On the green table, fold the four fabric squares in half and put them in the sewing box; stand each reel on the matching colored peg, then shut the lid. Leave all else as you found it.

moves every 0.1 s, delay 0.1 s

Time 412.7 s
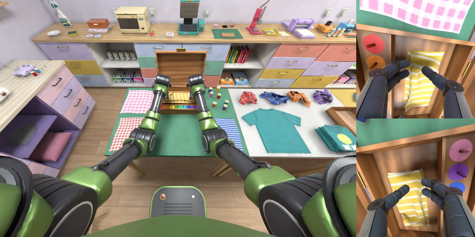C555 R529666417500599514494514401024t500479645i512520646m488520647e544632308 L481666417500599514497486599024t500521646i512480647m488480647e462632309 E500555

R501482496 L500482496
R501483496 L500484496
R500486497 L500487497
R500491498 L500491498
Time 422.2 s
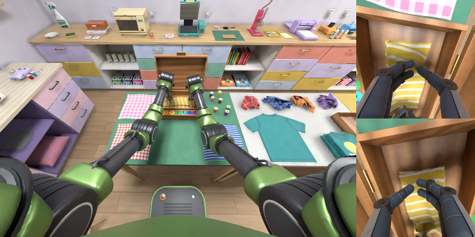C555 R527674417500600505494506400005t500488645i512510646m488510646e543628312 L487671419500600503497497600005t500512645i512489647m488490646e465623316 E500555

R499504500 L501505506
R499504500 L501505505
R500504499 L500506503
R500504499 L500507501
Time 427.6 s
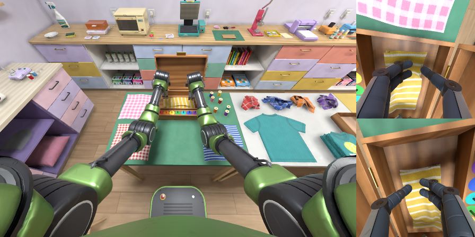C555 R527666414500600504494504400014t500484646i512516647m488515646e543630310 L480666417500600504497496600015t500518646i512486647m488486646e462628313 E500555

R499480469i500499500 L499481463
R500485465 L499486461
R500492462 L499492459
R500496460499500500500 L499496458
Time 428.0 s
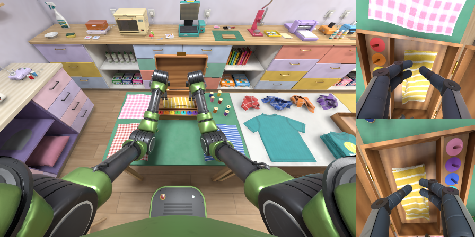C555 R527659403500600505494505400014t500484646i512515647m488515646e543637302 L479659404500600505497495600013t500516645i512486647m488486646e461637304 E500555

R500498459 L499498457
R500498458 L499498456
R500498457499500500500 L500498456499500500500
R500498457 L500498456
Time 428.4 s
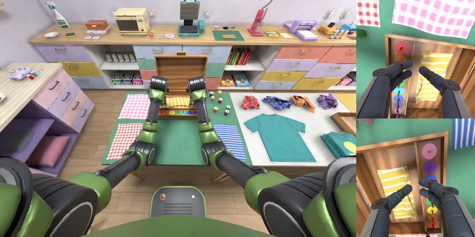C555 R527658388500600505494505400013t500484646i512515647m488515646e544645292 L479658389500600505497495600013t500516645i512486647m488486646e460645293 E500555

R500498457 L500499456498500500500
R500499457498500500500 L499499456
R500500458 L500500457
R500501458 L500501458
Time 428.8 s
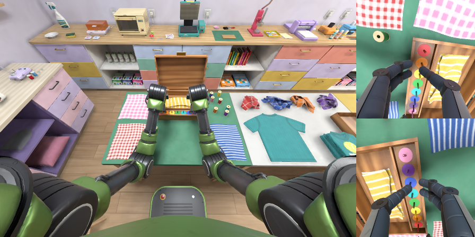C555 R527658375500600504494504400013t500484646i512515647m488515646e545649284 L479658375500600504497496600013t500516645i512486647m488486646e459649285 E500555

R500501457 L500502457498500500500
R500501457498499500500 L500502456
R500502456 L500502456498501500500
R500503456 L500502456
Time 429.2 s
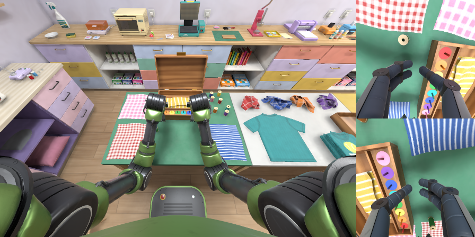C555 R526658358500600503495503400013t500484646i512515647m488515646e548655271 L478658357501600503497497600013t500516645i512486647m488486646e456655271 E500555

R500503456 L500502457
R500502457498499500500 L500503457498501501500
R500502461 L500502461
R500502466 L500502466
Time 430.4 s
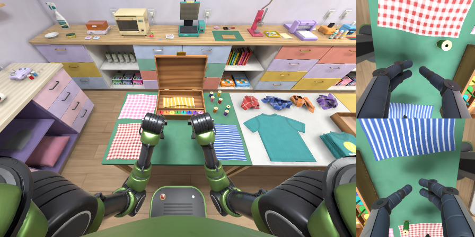C555 R526660333500600500496500400013t500484646i512515647m488515646e553659254 L478660333500600500499500600013t500516645i512486647m488486646e452659255 E500555

B500477500
B500464500
B500454500
B500446500
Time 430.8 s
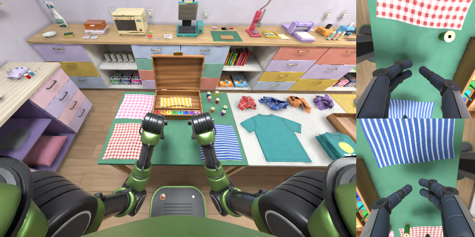C555 R528660333500600500496500400013t500484646i512515647m488515646e555659254 L479660333500600500499500600013t500516645i512486647m488486646e454659255 E500555

L501499499500500500500 B500441500
B499437500
B499437500
L501500498 B500439500
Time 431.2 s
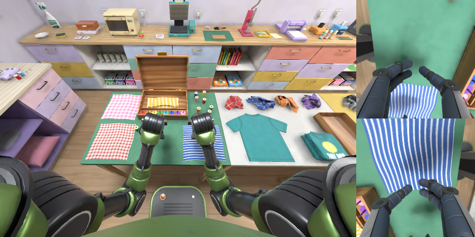C555 R526660333500600500496500400013t500484646i512515647m488515646e556659254 L478660333500600500499500600013t500516645i512486647m488486646e455659254 E500555

B500443500
B500449500
B500457500
L497499499 B500467500
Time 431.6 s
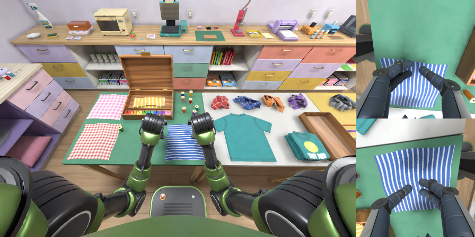C555 R526660333499600500496500400013t500484646i512515647m488515646e553659254 L478660333500600500499500600013t500516645i512486647m488486646e452659254 E500555

B500479500
B500492500
hold
R497499499
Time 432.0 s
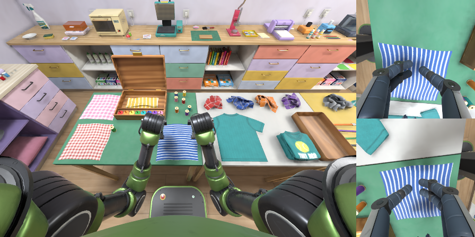C555 R525660333499600500496500400013t500484646i512515647m488515646e551659254 L477660333500600500499500600013t500516645i512486647m488486646e449659254 E500555

hold
hold
hold
hold
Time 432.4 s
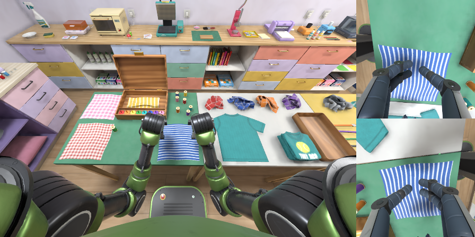C555 R526660333500600500496500400013t500484646i512515647m488515646e553659254 L478660333500600500499500600013t500516645i512486647m488486646e452659255 E500555

hold
hold
R500502499t500493500i500507500m500507500 L500502499t500508500i500492500m500492500
R501505499t500485500i500515500m500515500 L500505499t500515500i500485500m500484500
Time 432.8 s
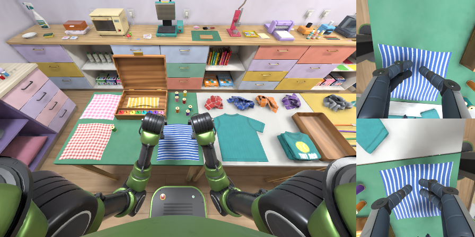C555 R526660333500600500496500400014t500484646i512515647m488515646e553659254 L478660333500600500499500600013t500516645i512485647m488486646e451659254 E500555

R501510499 L501510499
R501514499 L501514500
R501517499500499500500 L501518500m500496500
R502518499 L500519499
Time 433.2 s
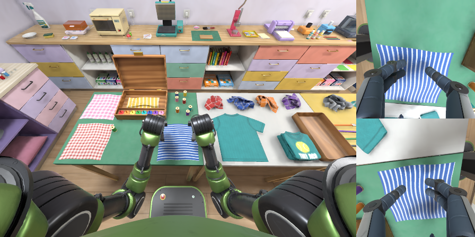C555 R527664333500600500496500400042t500470646i512529647m488529646e554659251 L478664333500600500499500600042t500530645i512471647m488471647e450659252 E500555

R502518499 L500518499500501500500
R502518499 L501518500
R501518499 L501518500
R501518499500499500500 L501518500
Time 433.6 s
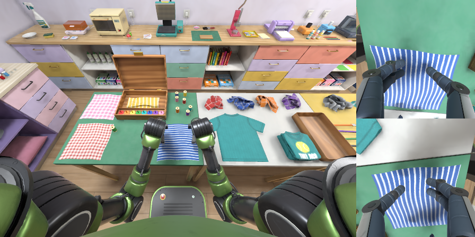C555 R527671333500600500497500400043t500469646i512530647m488530646e556660247 L479671333500600500500500600043t500530645i512471647m488470647e448660248 E500555

R501518499 L500518499
R501517499 L500517499
R500514499 L500514499
R500510499 L500510500
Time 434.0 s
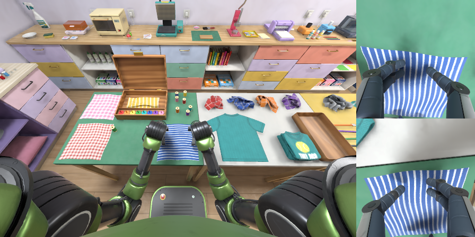C555 R528677333500600500498500400043t500469646i512530647m488530646e557660244 L479677333500600500500500600043t500530645i512471647m488470647e447660246 E500555

R500507500501500500500 L500508499
R500505500 L500506499
R500504499 L500504499
R500503499 L500503499
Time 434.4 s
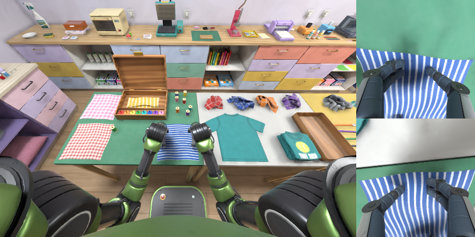C555 R528681333500600500498500400043t500469646i512530647m488530646e558660242 L479681333500600500500500600043t500530645i512471647m488470647e446660244 E500555

R500503499 L500502499
L500502499
R500502499 Li500499500
hold
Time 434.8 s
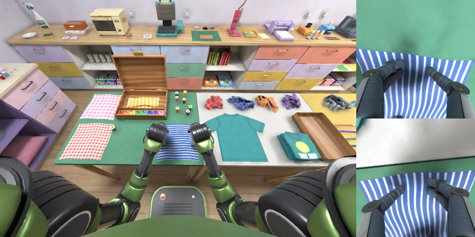C555 R528681333500600500498500400043t500469646i512530646m488530646e558660243 L479682334500600500500500600043t500530645i512471646m488471646e446660244 E500555

hold
Rt500505500i500495500m500495500 Lt500496500i500504500m500504500
hold
Rt500505500 L500501500t500496500
Rt500505500i500495500m500495500 Lt500496500i500504500m500504500
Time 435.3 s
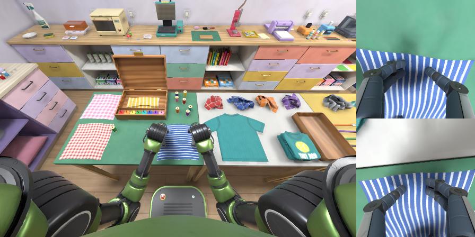C555 R528681333500600500498500400036t500473646i512526646m488526646e558660243 L479681334500600500500500600037t500527645i512474646m488473646e446660244 E500555

Rt500505500i500495500m500495500 Lt500496500i500504500m500504500
Rt500505500 Lt500496500m500504500
Rt500505500i500496500m500495500 Lt500496500i500504500m500504500
Rt500505500i500496500m500495500 Lt500496500m500504500
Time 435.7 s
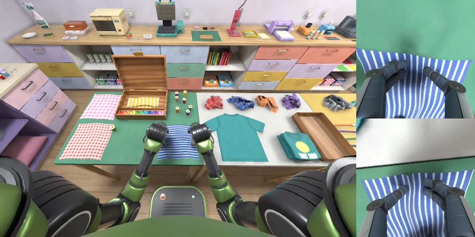C555 R528681333500600501498501400026t500478645i512522646m488521646e558660242 L479681334500600500500500600029t500523645i512477646m488477646e446660244 E500555

Rt500505500i500496500 Lt500496500i500504500m500504500
Rt500505500i500496500m500495500 Lt500496500m500504500
Rt500505500i500496500m500495500 Lt500496500i500504500m500504500
Rt500504500i500496500m500495500 Lt500496500m500504500
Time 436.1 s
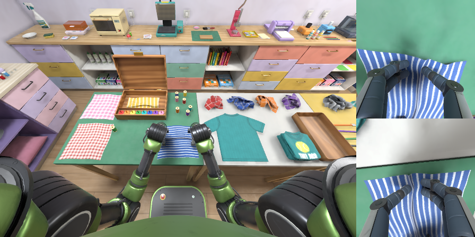C555 R527681333500600501498501400016t500484645i512518646m488517646e558660242 L479681334500600500500500600023t500520645i512479646m488481646e446660244 E500555

Rt500504500i500496500m500495500 Lt500495500i500504500m500504500
Rt500504500i500496500m500495500 Li500504500m500504500
Rt500504500i500496500m500495500 Lt500495500i500504500m500504500
Rt500504500i500496500m500495500 Lt500495500i500504500m500504500
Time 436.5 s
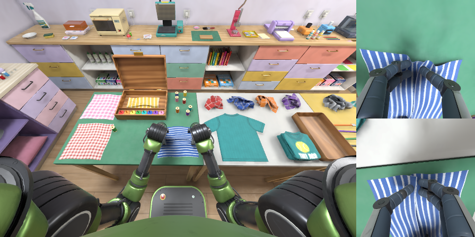C555 R527681333500600501498501400007t500488645i512514646m488512647e558660242 L479681334500600500500500600015t500516645i512482646m488485646e446660244 E500555

Rt500504500i500496500m500495500 Lt500495500i500504500m500504500
Rt500505500i500496500m500495500 Lt500495500i500504500m500504500
Rt500503500i500496500m500494500 Lt500495500i500504500m500504500
Rt500499500i500495500m500494500 Lt500495500i500504500m500504500
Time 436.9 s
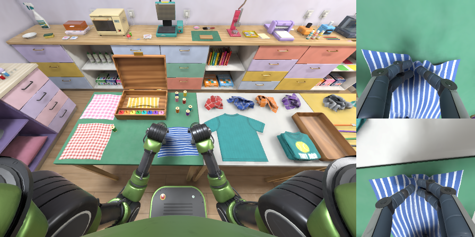C555 R527681334500600501498501400001t500491646i512510647m488508647e558660242 L479681334500600500500500600006t500510646i512485646m488489647e446660244 E500555

Ri500495500m500493499 Lt500495500i500505500m500505500
Ri500494500m500498499 Lt500495500i500505500m500505500
Rt500501499i500494499 Lt500494500i500505500m500505500
Ri500493499 Li500505500m500506500
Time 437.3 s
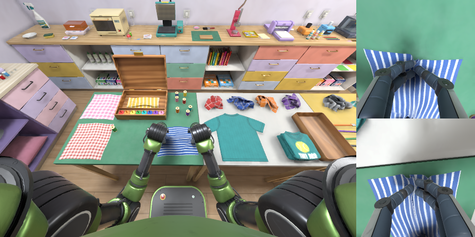C555 R527681333500600501498501400001t500488646i512507647m488505647e558660242 L479681334500600500500500600000t500507646i512489647m488492647e446660244 E500555

Rt500502499i500498499m500497499 Lt500495499i500505500m500507499
Rt500514494i500490495m500488495 Lt500498499i500506500m500503499
Rt500526485i500481489m500479489 Li500506499
Rt500533478i500475484m500473483 Li500507499
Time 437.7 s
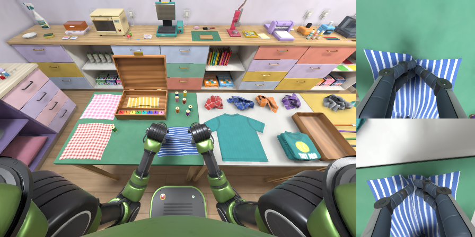C555 R527681334500600501498501400000t500491645i512504646m488504647e558660242 L479681334500600500500500600000t500506647i512494647m488493648e446660244 E500555

Rt500531480i500475485m500474484 Lt500490495i500506497m500508496
Rt500525484i500480488 Lt500478488i500515492m500518491
Lt500468478i500523486m500527485
Lt500465475i500524485m500529483
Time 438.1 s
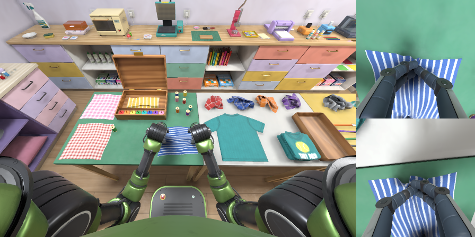C555 R527681333500600501498501400000t500496642i512499644m488503646e558660242 L479681334500600500500500600000t500501644i512498645m488497646e446660244 E500555

Lt500471478
Lt500477482i500519488m500520487
Lt500483487i500515491m500515491
Li500514492
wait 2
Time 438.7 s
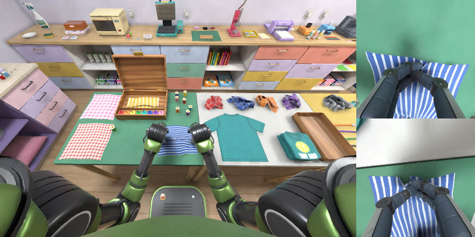C555 R527681333500600501498501400000t500496642i512499644m488503646e558660242 L479682334500600500500500600000t500491638i512505641m488507641e446660244 E500555

hold
Rt500524485i500482489m500476486 Lt500484488i500513492m500513492
Rt500511493i500495496m500489493 Lt500498498i500500499m500500499
Rt500483503i500520503m500517501 Lt500528507i500479505m500476505
Rt500468504i500535503m500531501 Lt500548507i500456505m500454505
Rt500459504i500542502m500540501 Lt500546507i500459505
Rt500472501i500536500m500538499
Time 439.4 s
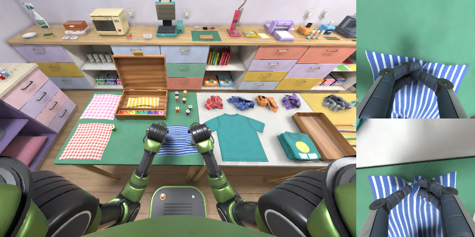C555 R528681333500600500498500400038t500470646i512525646m488525647e558660242 L479682334500600500500500600025t500521644i512479646m488478646e446660244 E500555

Rt500484499i500528498m500530497 Lt500525501i500476501m500477501
Rt500495500i500519498m500521497 Lt500518500i500482500m500485500
Rt500499501i500513499m500504500 Lt500516499i500485499m500488499
Rt500503501i500503501m500496502 Lt500513499i500488499m500491499
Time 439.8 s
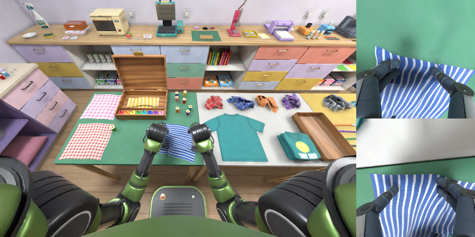C555 R528682333500600500498500400080t500456645i512552645m488554644e558660242 L479681334500600500500500600071t500544645i512456646m488456647e446660244 E500555

Rt500512499i500486501m500485502 Lt500509499
Rt500524495i500474500m500477500 Lt500494500i500504500m500504500
Rt500534490i500466496m500470497 Lt500478499i500516500m500515500
Rt500490501i500500501m500500501 Lt500465495i500527498m500526498
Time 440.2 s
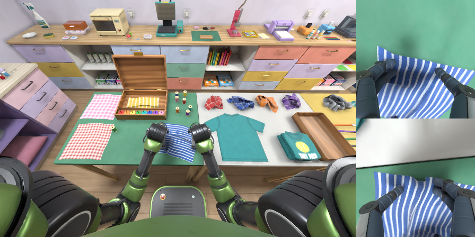C555 R528682333500600500498500400037t500478642i512532645m488533645e558660242 L479682334500600500500500600070t500543645i512456646m488457646e446660244 E500555

Ri500511502 Lt500465491i500528496m500528496
Rm500517502 Lt500476493i500522496m500522496
Ri500512501m500513501 Lt500490498i500513498m500513498
Ri500509500m500510500 Lt500524508i500484504m500484504
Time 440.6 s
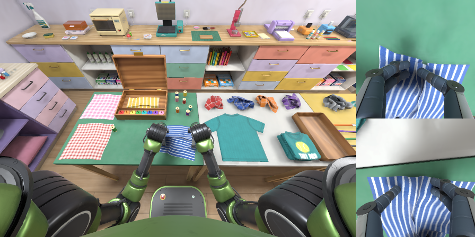C555 R528681333500600500498500400066t500458645i512540646m488542647e558660242 L479682334500600500500500600008t500509637i512485642m488484642e446660244 E500555

Rm500507500 Lt500534508i500473504m500473504
Ri500505500 Li500475503
Rm500502500 Lt500520501i500482501m500482501
Lt500513500i500489500m500489500
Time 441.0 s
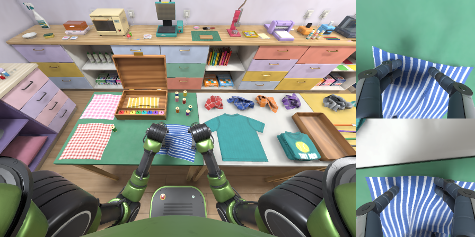C555 R528681333500600500498500400072t500457645i512545646m488547647e558660243 L479681334500600500500500600059t500538645i512462646m488462647e446660244 E500555

Rt500499500i500501501m500499500 Lt500511500i500491500m500492500
Lt500507500i500492500
Ri500500501m500497500
Ri500499500m500497500 Li500497500
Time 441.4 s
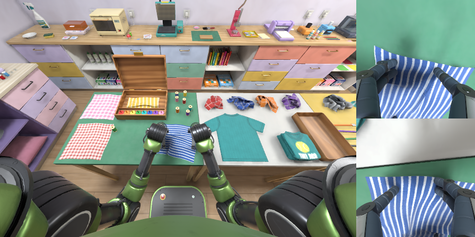C555 R528681333500600500498500400072t500457645i512545647m488546646e558660243 L479681334500600500500500600076t500547645i512453646m488454647e446660244 E500555

Rm500496500 Lt500503500i500499500m500499500
Lt500502500m500501500
Ri500499501 Li500501500
Ri500498501m500497500 Lt500501500m500502500
Li500502500m500502500
Ri500497501 Lt500499500i500503500m500502500
Rm500499500 Lm500503500
Rm500500501 Lt500498500i500503500
Ri500497500m500501500 Li500503500
Ri500496500m500501500 Lt500498500m500502500
Rm500500499 Lt500497501i500503501m500502500
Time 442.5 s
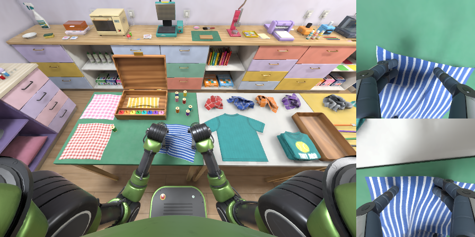C555 R528681333500600499498499400069t500456645i512543647m488542647e558660243 L479681334500600500500500600071t500546645i512457646m488457646e446660244 E500555

Rm500501500
Rm500500501 Lt500497500m500502500
Rm500500501 Lt500497500m500500501
Ri500496500 Lm500499500
Li500502500m500499500
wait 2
R500499500i500499501 L500499499i500502500
R500496500 L500496499
R500491499m500500499 L500491500
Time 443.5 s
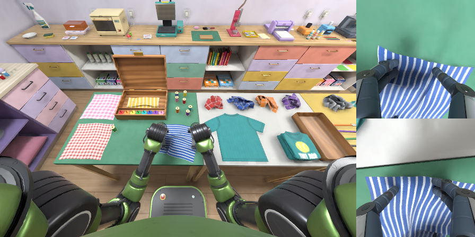C555 R528681333500600500498500400068t500456645i512540647m488543647e557660243 L479681334500600500500500600067t500543646i512459647m488458647e446660244 E500555

R499486498i500501500 L500486501t500500499i500499500
R498484497500502500500i500502499 L500485504t500501500
R497485497500503500500 L500485507500501500500
R496486497500504500500m500500501 L500486509
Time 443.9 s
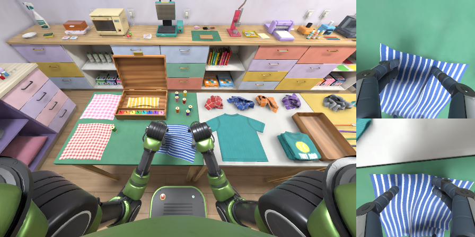C555 R527677333500600500496500400068t500456645i512541647m488542646e557660245 L479677335500600500500500600067t500543645i512459647m488458647e448660247 E500555

R496487497500504500500i500501500 L501487511500501500500
R496487496500504500500 L501487510500501500500
R495487496500504500500 L501487510500502500500
R496490496 L501490508
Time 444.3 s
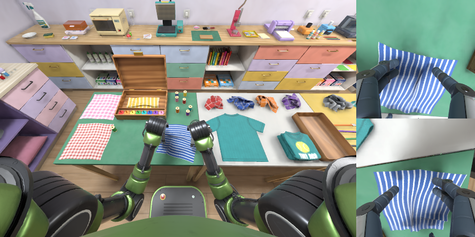C555 R526672332500600500491500400069t500456645i512542647m488542647e556660247 L479672339500600500501500600068t500543646i512458647m488458647e450659253 E500555

R498493497500502500500 L500493506
hold
R499498499
hold
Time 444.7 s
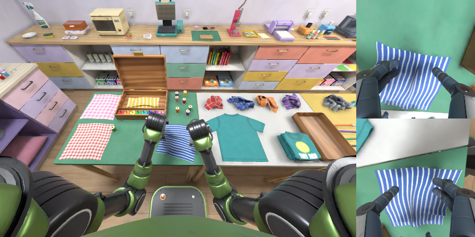C555 R525670331500600500489500401069t500456645i512542647m488542647e555660247 L479670341500600500502500600068t500543646i512458647m488458647e451659255 E500555

hold
hold
L500502499
L500504498
L499508497501501500500
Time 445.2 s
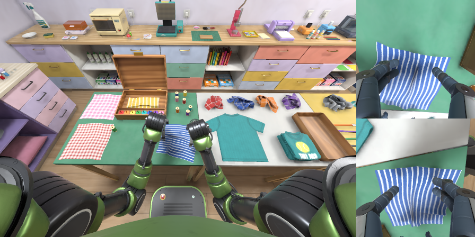C555 R525670331500600500489500401069t500456645i512542647m488542647e555660248 L479670341500600500502500600068t500543646i512458647m488458647e451659255 E500555

L498511497
L498513496500501500500
L498513497500501500500
L499513497
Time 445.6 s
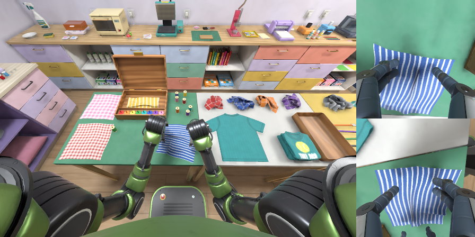C555 R525670331500600500489500401069t500456645i512542647m488542647e555660248 L479675340500600500503500600068t500543646i512458647m488458647e450659251 E500555

L499513498
L500511498
L500508499
L500507499
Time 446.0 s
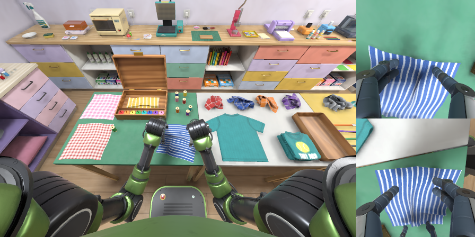C555 R525670331500600500489500401069t500456645i512542647m488542647e555660248 L478679339500600500504500600068t500543646i512458647m488458647e449660249 E500555

L500506499
L500505500
L500504499
hold
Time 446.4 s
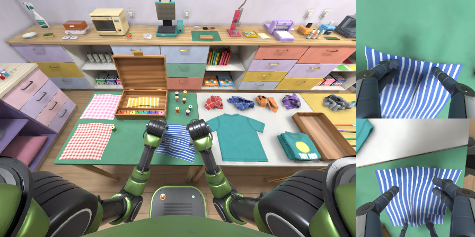C555 R525670331500600500489500401069t500456645i512542647m488542647e555660248 L478681340500600500504500600068t500543646i512458647m488458647e448660248 E500555

L500501499
Li500499500
hold
L500501499
Li500499500
Li500498500
Lt500505500i500494500m500496500
L500501498t500515500i500484500m500486500
L500501496t500526499i500473499m500474499
